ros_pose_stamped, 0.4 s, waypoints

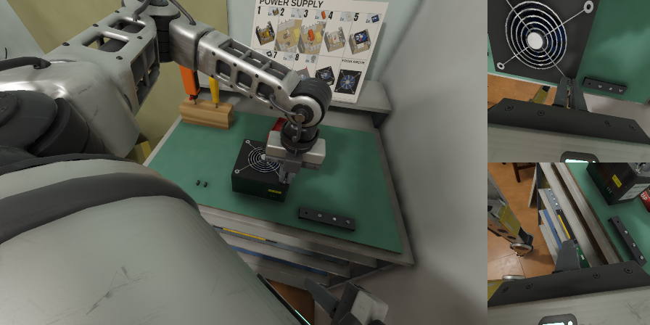R 231 -13 29, 17 76 -63, 86 20 47, 0. L 360 164 118, 1 0 -100, 50 -87 0, 8. Base. Head 44 51. Camera 95 53 506, 45 44 -78, 69 -72 0
right_pose: {position: {x: 0.2314, y: -0.0128, z: 0.0294}, orientation: {x: -0.487, y: -0.760, z: -0.404, w: 0.150}}
right_gripper: {position: 0.0000}
left_pose: {position: {x: 0.3601, y: 0.1642, z: 0.1185}, orientation: {x: -0.967, y: -0.257, z: -0.003, w: 0.000}}
left_gripper: {position: 0.0078}
base: {forward: 0.0000, left: 0.0000, turn_left: 0.000}
head: {pan: 0.766, tilt: 0.889}

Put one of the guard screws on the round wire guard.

right_pose: {position: {x: 0.2315, y: -0.0128, z: 0.0293}, orientation: {x: -0.487, y: -0.760, z: -0.404, w: 0.150}}
right_gripper: {position: 0.0001}
left_pose: {position: {x: 0.3598, y: 0.1640, z: 0.1147}, orientation: {x: -0.967, y: -0.256, z: -0.003, w: 0.000}}
left_gripper: {position: 0.0000}
base: {forward: -0.0001, left: 0.0001, turn_left: 0.000}
head: {pan: 0.764, tilt: 0.888}
